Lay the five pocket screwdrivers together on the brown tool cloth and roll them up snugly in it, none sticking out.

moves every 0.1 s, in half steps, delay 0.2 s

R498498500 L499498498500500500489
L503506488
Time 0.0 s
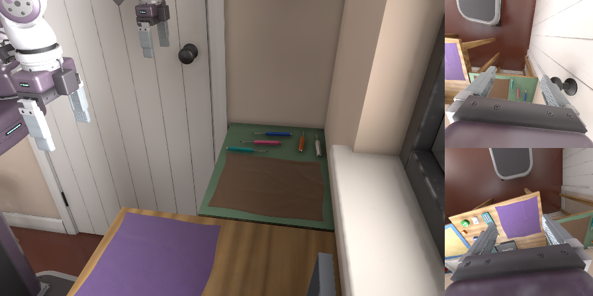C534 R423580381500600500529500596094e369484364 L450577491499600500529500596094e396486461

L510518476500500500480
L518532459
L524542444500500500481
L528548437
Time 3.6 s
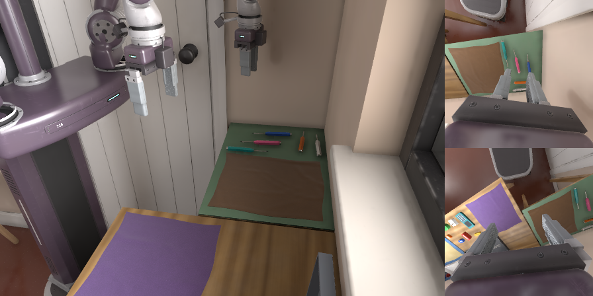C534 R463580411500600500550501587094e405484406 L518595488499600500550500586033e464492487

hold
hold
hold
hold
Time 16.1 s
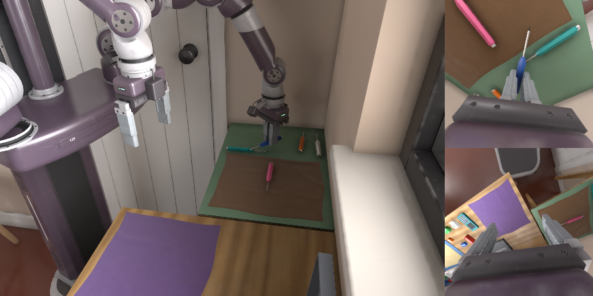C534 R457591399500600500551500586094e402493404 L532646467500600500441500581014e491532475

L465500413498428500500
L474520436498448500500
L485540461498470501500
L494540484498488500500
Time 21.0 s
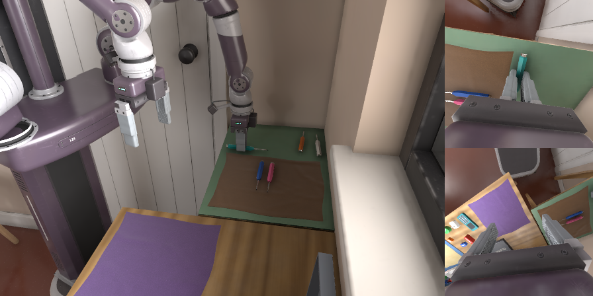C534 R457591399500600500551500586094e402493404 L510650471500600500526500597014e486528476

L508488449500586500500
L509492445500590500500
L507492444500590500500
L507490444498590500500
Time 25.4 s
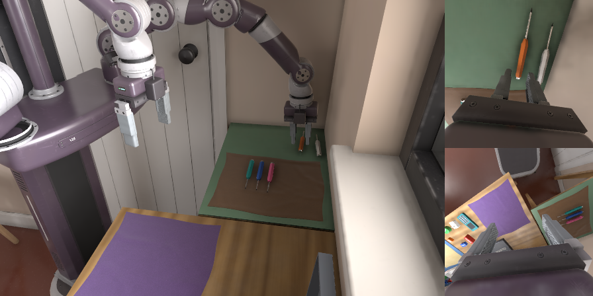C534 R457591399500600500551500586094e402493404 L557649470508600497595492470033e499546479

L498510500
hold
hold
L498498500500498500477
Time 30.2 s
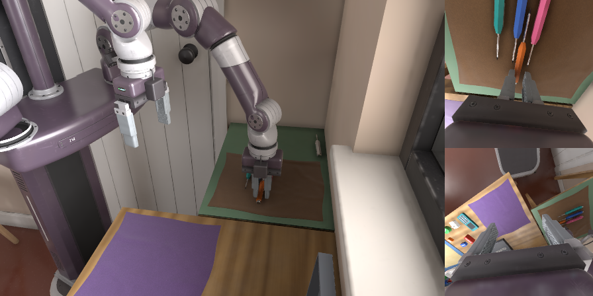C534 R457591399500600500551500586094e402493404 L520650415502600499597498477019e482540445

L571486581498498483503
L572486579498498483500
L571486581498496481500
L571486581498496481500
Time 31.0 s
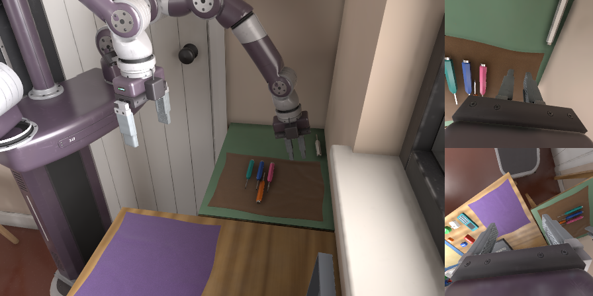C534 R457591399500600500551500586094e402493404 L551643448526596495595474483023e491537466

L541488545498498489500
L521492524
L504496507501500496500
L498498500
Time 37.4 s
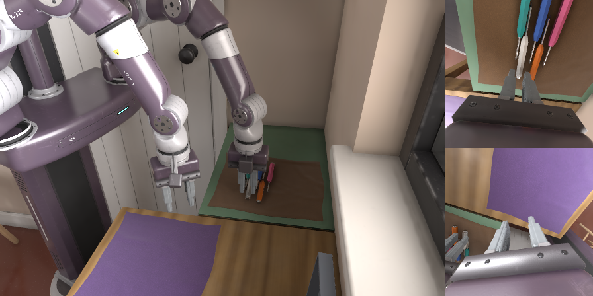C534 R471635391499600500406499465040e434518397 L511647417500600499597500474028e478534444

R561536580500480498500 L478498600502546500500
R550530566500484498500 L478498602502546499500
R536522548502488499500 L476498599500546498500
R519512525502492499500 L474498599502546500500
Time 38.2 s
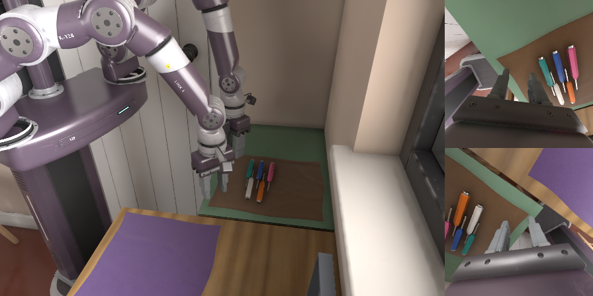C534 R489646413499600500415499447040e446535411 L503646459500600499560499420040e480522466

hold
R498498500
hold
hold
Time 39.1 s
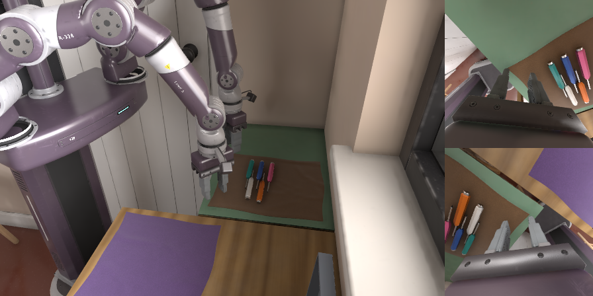C534 R490647413499600500415500447040e447536411 L502647464500600500552500415040e481523471

R500522500 L496520499
R496522501500500500490 L496514499500500500486
R500524502500500500490 L503508495
R504524507500500502490 L507508489500500500490
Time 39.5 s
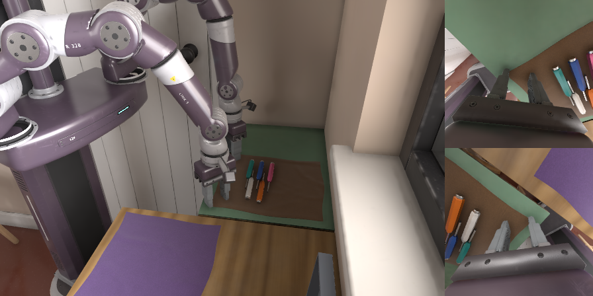C534 R491653413500600500416500446040e449541411 L501654464500600500552500415040e484529470

R508524508501500502490 L510508486500500500490
R510524509502500500490 L510508484500500500490
R508524508500500500490 L510508486498500500490
R510524509500500502491 L509508488498500500491
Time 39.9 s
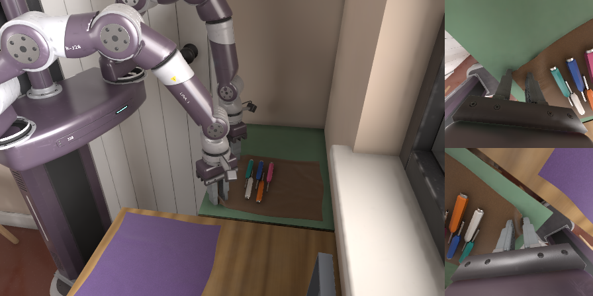C534 R492653414500600500416500446020e450542412 L502654462500600500552500415021e485529468

R505524505501500502495 L506508491500500500493
hold
hold
hold
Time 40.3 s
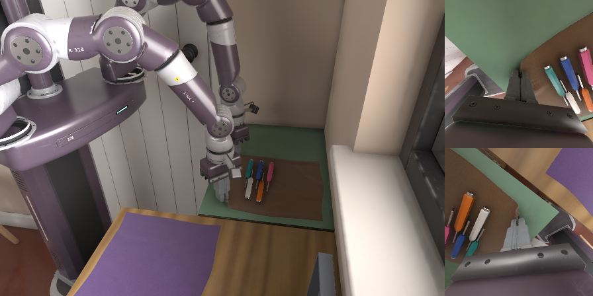C534 R494653415500600500416500446003e450543412 L503654460500600500552500415005e485530467

hold
R487508503 L492500500
R472496506501504502500 L477494503
R453492509 L455492508500500500495
R437488514500502500500 L438490512500498500500
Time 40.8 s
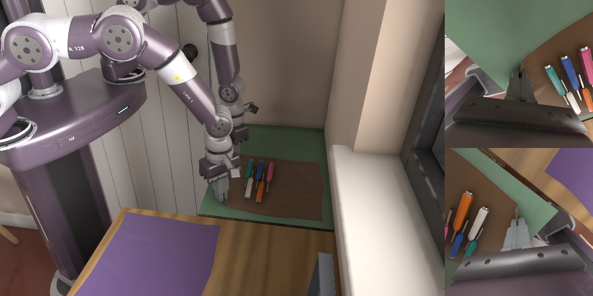C534 R493653415500600500416500446003e450543413 L503654460500600500552500415004e484529467

R439484514500510500500 L438486512500490500500
R454478510500522500500 L455480508500478500500
R489466503500542500500 L488468499500458502500
R521456499500558502500 L520456493500442502500e477468509
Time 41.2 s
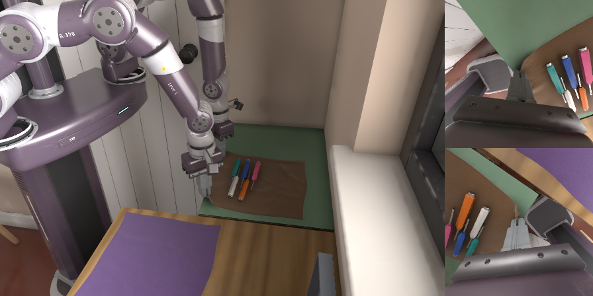C534 R482650418500600500412500452003e446535415 L491652463500600500557500418002e480525467

R541456493500566502500 L540456489500434500500
R548464489500568500500 L546462488500432500500
R554476488500570500500 L553474486500430500500
R557490487500572500500 L559490485500428500500
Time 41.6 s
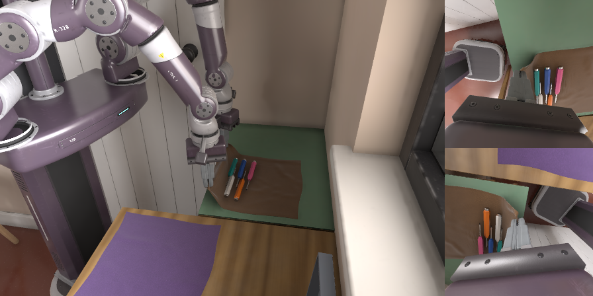C534 R487641418500600500400500494003e443531414 L496643461500600500587500450002e476519469

R557504485500574500500 L559504487500426500500
R555514486500574498500 L554512488500426500500
R544520490500568498500 L546518488500432500500
R535524492500558500500 L535522490500440498500
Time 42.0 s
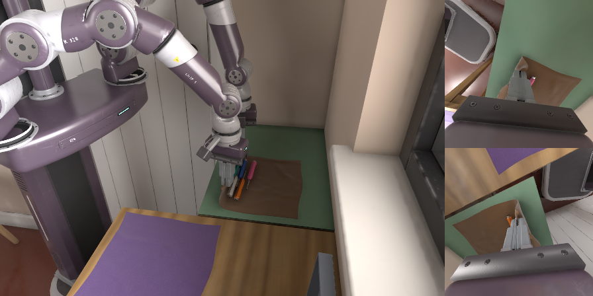C534 R500640415499600500413499549003e447536412 L509642458499600500600501504002e479520469

R529528492498552500500 L529526492500448498500
R522526493499544498500 L522524495499456498500
R511516497500526498500 L513514497499474498500
L502504499500492498500
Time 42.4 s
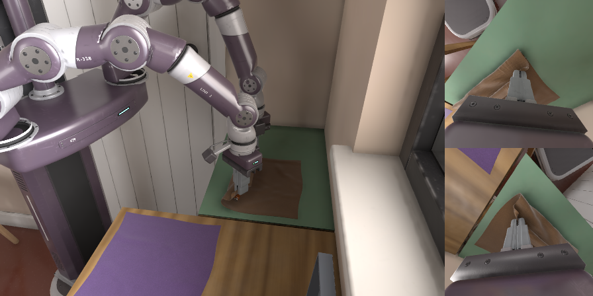C534 R508646413499600500441500581003e452547411 L517648456499600500589500546002e485527467

hold
hold
hold
R500498498500500500515 L500496500500500500516
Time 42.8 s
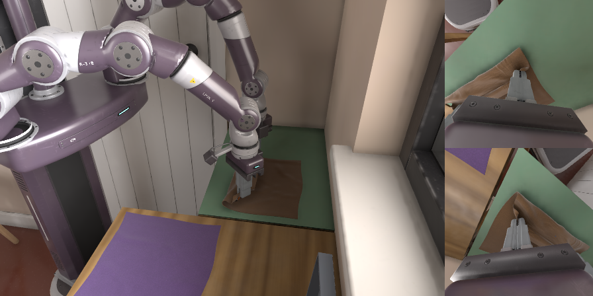C534 R509647412500600500447500585003e453549410 L518649456500600500585500552002e486530467

R503494497500500500522 L502492500500500500523
R506476491 L507474504
R513460487501500496513 L517458506500500500511
R542468481510500486500 L545470501
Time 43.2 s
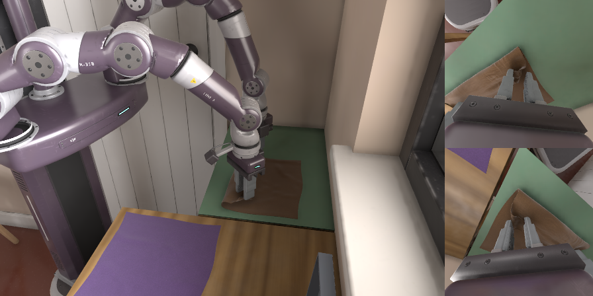C534 R510646412500600500447500585025e453550410 L519648456500600500585500552025e486529467

R575488481517500473504 L574492493500500500504
R595504480523500464500 L592506487
R597508480523500462500 L594512486
R580504482520500468500 L577510490
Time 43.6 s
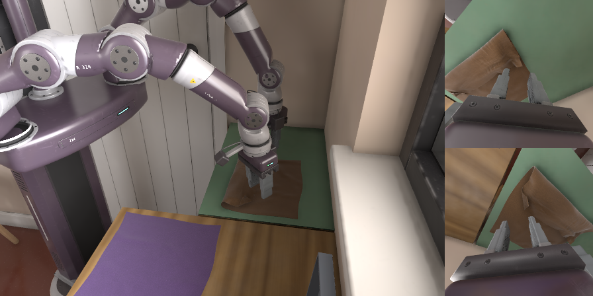C534 R522641408514599509447500585042e453550406 L532643455500600500585500552040e488530469

R557502487514500475500 L553504492
R528500494508500485500 L528500496
hold
hold
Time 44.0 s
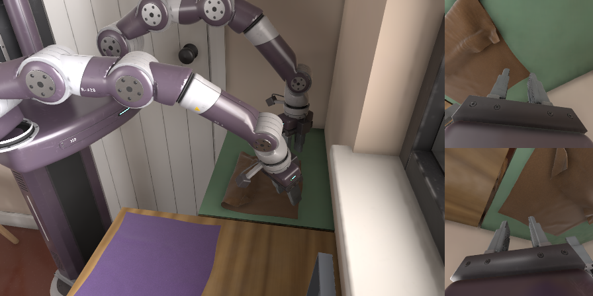C534 R538643404533592521447500585042e455561399 L547646453499600500585500552040e495542468

hold
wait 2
L497498497
hold
L499498498
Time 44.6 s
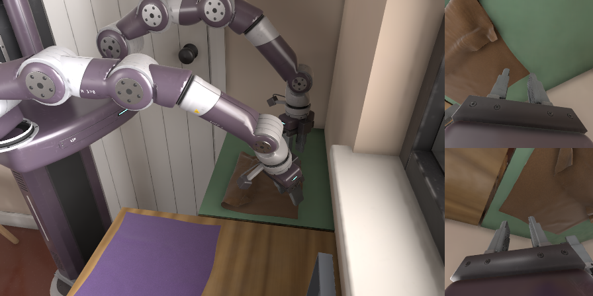C534 R538643404534591521447500585042e455562399 L547646453500600500585500552040e496542468

hold
hold
hold
R503516495 L500516498
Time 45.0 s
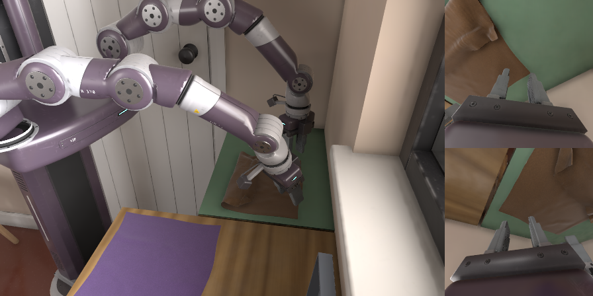C534 R538643404534591521447500585042e455562399 L547646453500600500585500552040e496543468

R508532492500502498500 L505532497
R506536491 L505534497
R503528495 L502526499
R500522498500500500500 L499518498
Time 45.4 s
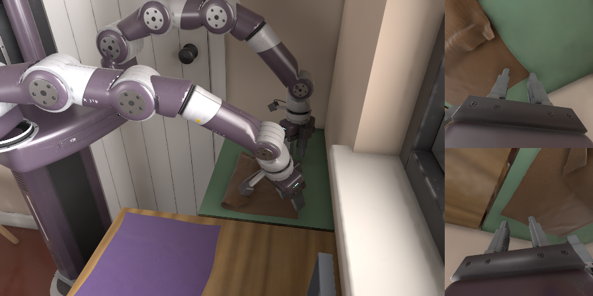C534 R540647403535591521448500585042e456568399 L548651452500600500585500552040e497546467

R496516499500500500486 L496514499500502500487
R491512504 L493508496
R487512511502500500490 L487504493500500500490
R484512515501500502490 L485504492500500500490
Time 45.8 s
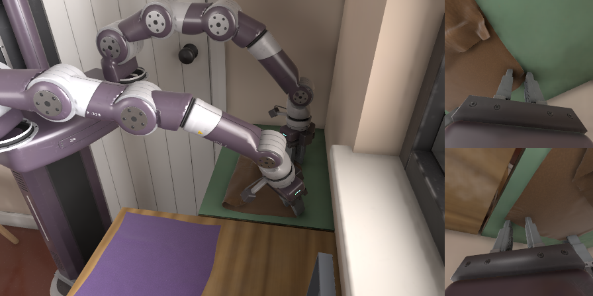C534 R541651403535591521448501585028e456576398 L548654452500600500586500552027e498550467

R484512515500500502490 L485504492500500500491
R484512517500500502491 L483504492500500500491
R484512515501500502495 L485504492500500500495
R486512509 L489504495
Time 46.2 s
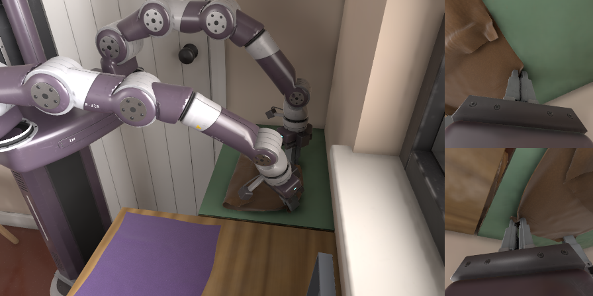C534 R539651405536591521448501585009e456571400 L546654450501600500586499552006e497549466

L492504498
hold
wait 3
R486488507495488505500 L485482501500510502500
R479464511486474505500 L475460500500524502500
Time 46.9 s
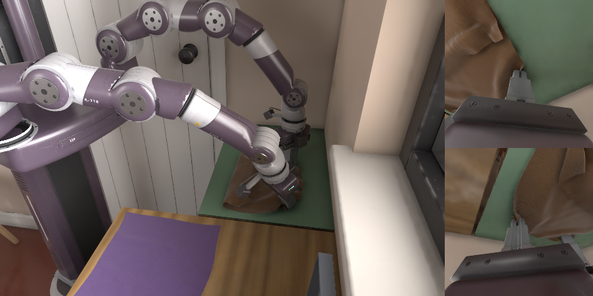C534 R538651407536591521448501585002e456569400 L545654450501600500586499552002e496548465

R470442513483464502500 L466444504500536500500
R456436514481458504500 L457438508500544500500
R447438514478452505500 L449438508502550500500
R441446515478450507500e487424520 L446444510502552500500e479466501
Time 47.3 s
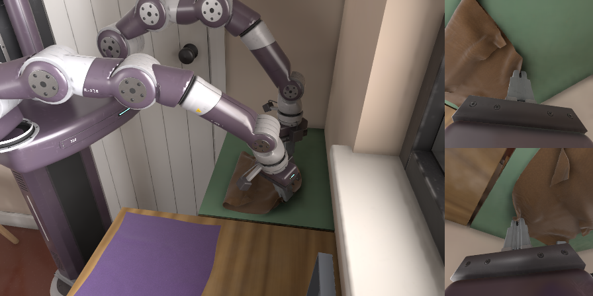C534 R535645409530593519434506575002e455560402 L541648450501600499593500537002e493540466

R433458515477446509500e493458511 L439456512501556502500e465444508
R426468515477440511500 L433466515500560500500
R420482518478436513500 L428480516500564500500
R418490517482434516500 L426488515502568500500
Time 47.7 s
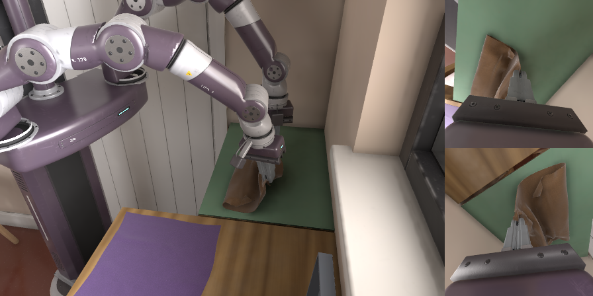C534 R523634412520597513411512544002e451544406 L530636453500600500600500498002e485526468

R418504515484432517500 L426502515502570500500
R421514512484430515500 L431512514500570502500
R427526511489430510500 L437526514500568500500
R434534509495434505500 L444536511500566500500
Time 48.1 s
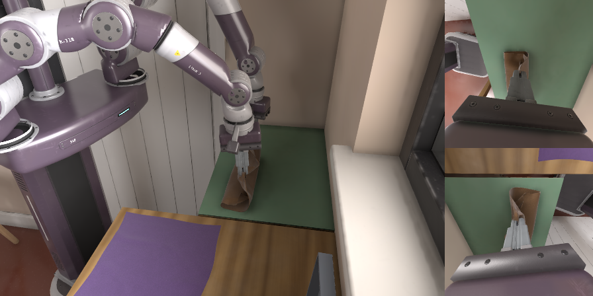C534 R506632416505600504400505495002e446536411 L514634456501600500586499450002e478517469

R445538505500438502500 L453538509502560500500
R458536502500446500500 L466534506502554500500
R467538498500446500500 L472536504500554500500
R476536498500446500500 L479536503500554500500
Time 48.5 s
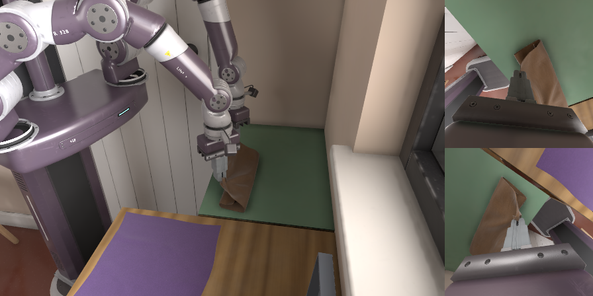C534 R492639419500600500415500447002e443534414 L502641459500600500552500415002e477519469

R480534497500448500500 L485534503500552500500
R484528496500454500500 L491528502500546500500
R490516498500472500500 L496516501499528498500
R496504499
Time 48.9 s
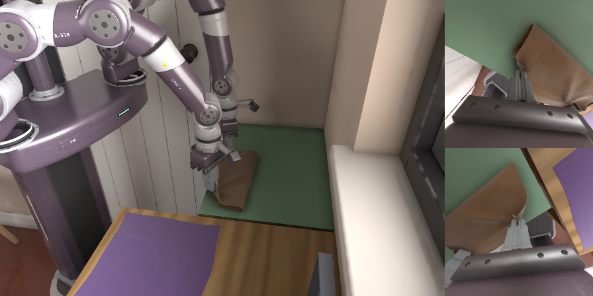C534 R487648419500600500444500417002e443537415 L498649460499600500513500401002e480524467

L498498501500502500500
R499498498500500500500
L498498500
hold
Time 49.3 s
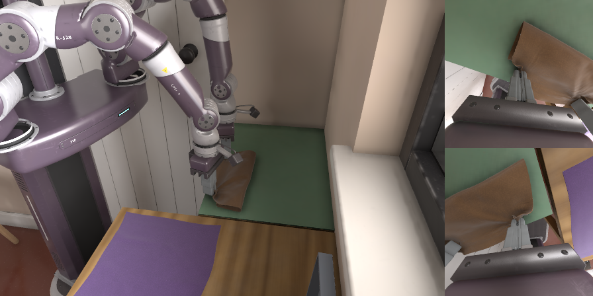C534 R486650419500600500455500411003e444538415 L497652460500600499500499400002e481526467

R498498500500500500515 L498498500500500498516
R496498499 L496496501
R494492499500500500517 L493492502500500500508
R489476495 L490476506
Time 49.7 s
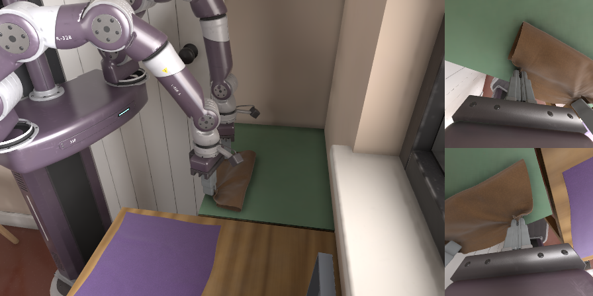C534 R486650418499600500455500411007e444538414 L497652460500600500500500400016e481526467

R487460493500504500522 L491462510500496500521
R499462496500528500500 L501462502500474500500
R515474499500554500524 L513472491502448500525
R529482501500568500500 L523482483502432500500
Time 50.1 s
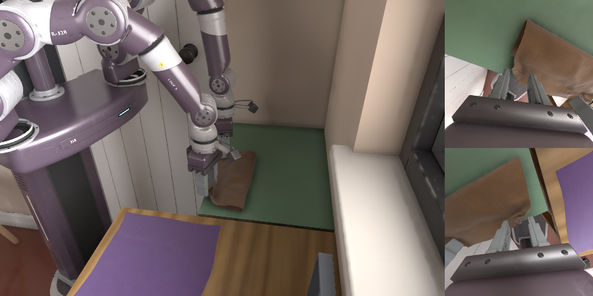C534 R485645418500600500454500411046e442534414 L496647462500600499502499400045e478522469

R533488502500574500509 L526488479500424500509
R534490504500578500500 L524490479500422500500
R534490506500578500500 L524490479500422500500
R534490506500578500500 L526488477498422500500
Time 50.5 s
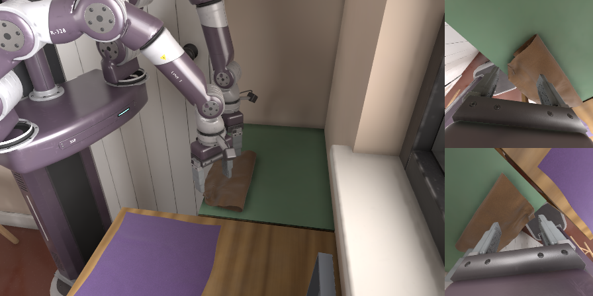C534 R490641418500600500418500443080e443534414 L501643459500600500548500412079e477520468

R532490506500576500500 L524490479498424500500
R528492505500566500500 L519492482500434500500
R520494503500548500500 L515492487500450500500
R508496500500526500500 L506494491500472500500
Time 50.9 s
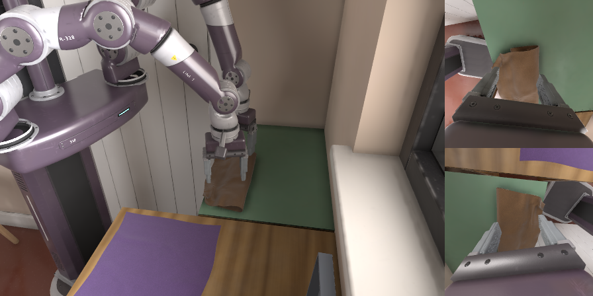C534 R498639419499600500400499500080e446537414 L507641454500600500589500455079e478520466

R502496499499508498500
R498498500 L498498500
R496498501500500500500
R498498500
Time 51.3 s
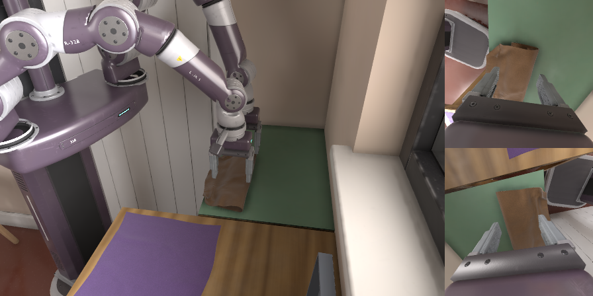C534 R501638419500600500403500523080e447539414 L509640452500600500597500477079e478521465

hold
R498502500 L498502500
R502518499 L500518500
R507536496 L502534499
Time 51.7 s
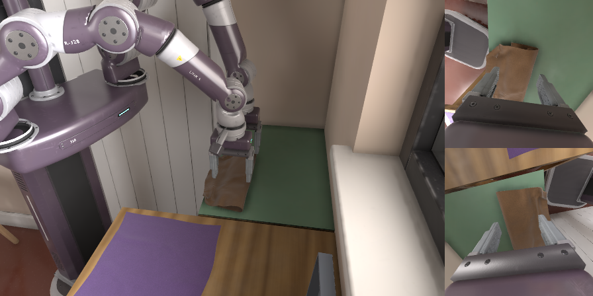C534 R501638419500600500403500523080e447539414 L509640452500600500597500477079e478521465

R509546496 L505542497
R507544498 L502544499
R502538499 L500540500
R499532498500500498466 L498530500500500500478
